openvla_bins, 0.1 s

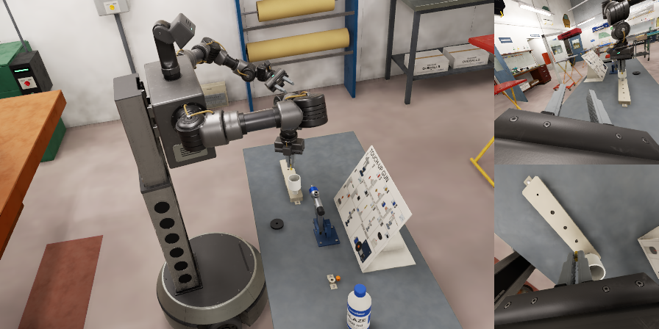R 179 -1 1806, 13 78 61, 94 11 -33, 7. L 192 -367 2087, 51 47 -72, -69 72 -2, 41. Base. Camera 1967, -12 -79 -61

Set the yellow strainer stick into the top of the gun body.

127 121 122 128 128 128 0 128 128 128 128 128 128 94 128 128 128
